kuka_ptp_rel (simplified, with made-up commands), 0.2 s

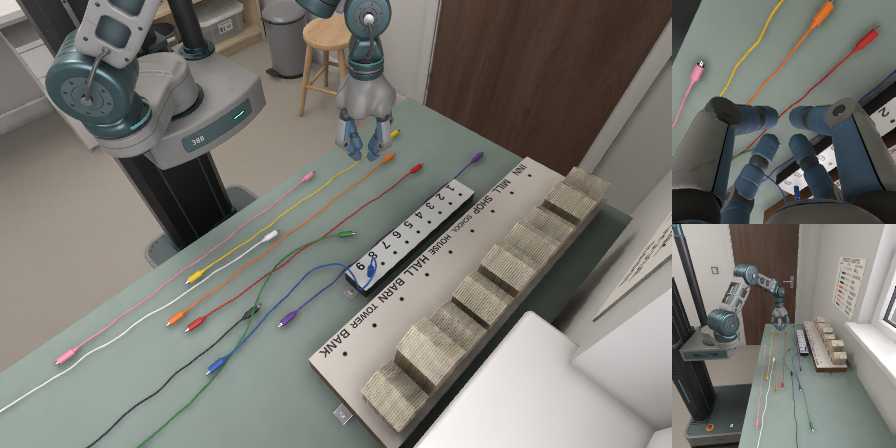R joints 50 -101 35 90 9 56 53, 465 186 865, 5 -6 -100, 99 -16 6, 23, tips 0 -21 157, 20 0 157, 0 21 157, -21 0 158. Torso joints 552. Camera 841 -270 1404, -43 41 -80, 74 68 -5

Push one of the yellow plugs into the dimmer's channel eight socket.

PTP_REL {A1 -0.61, A2 0.36, A3 0.76, A4 -1.54, A5 -7.53, A6 -0.36, A7 13.55}
GRIP(23.2)
